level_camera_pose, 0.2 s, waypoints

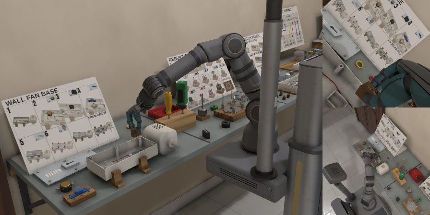R -129 568 1252, 0 100 -1, -71 0 71, 13, tips 13 25 104, 17 51 105, 4 51 106. Base. Camera 703, -2 36 93, 100 5 0
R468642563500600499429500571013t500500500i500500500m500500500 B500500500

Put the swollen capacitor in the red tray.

R471635579500600499421500562000t501514495i500491497m500495498
